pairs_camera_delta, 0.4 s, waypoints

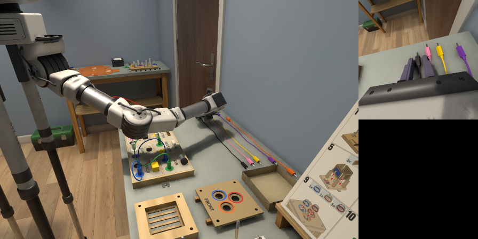R 107 -18 1134, -22 25 94, 96 -14 26, 23. Base. Camera 1285, -3 -90 -43

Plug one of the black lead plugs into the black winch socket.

position x=+0 y=+0 z=+0 rotation rx=-0.2 ry=+0.0 rz=+0.1 grip=-23 | base forward=+0 left=+0 turn_left=+0.0
